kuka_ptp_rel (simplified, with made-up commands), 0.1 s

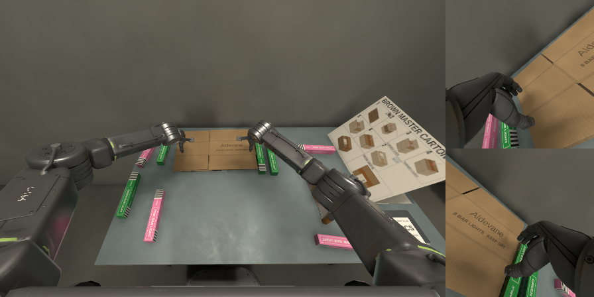R joints 50 20 -58 65 24 -59 46, 658 -133 109, 0 0 -100, 100 -5 0, 55, tips 13 6 105, 18 73 105, 4 73 105, -10 74 102, -23 75 92. L joints 70 32 -98 70 43 -46 67, 650 191 109, 0 0 -100, -100 -9 0, 55, tips 13 -6 105, 18 -73 106, 3 -74 105, -10 -74 102, -23 -76 91. Torso joints 800. Base. Head 0 50. Camera 132 0 706, 64 0 -77, 0 -100 0

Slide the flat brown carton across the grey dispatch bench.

R: PTP_REL {A1 -0.38, A2 -0.60, A3 -0.11, A4 -1.57, A5 -0.42, A6 1.34, A7 -0.05}
R: GRIP(55.2)
L: PTP_REL {A1 -0.80, A2 -0.31, A3 0.01, A4 -0.92, A5 -0.54, A6 0.80, A7 0.15}
L: GRIP(54.6)
